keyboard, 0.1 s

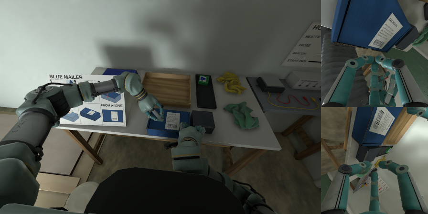R 138 513 323, 28 59 76, 14 -81 57, 25, tips 0 -20 146, 17 10 146, -18 10 147. L 3 545 411, 55 81 -19, 53 -17 83, 5, tips 0 11 147, 9 -5 146, -9 -5 147. Base. Head 6 48. Camera 691, 0 75 67, 100 0 0

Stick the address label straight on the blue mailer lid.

R> x1 L> a15 r6 w1 z12 thumb 0 5 0 index 4 -2 -1 middle -5 -3 0
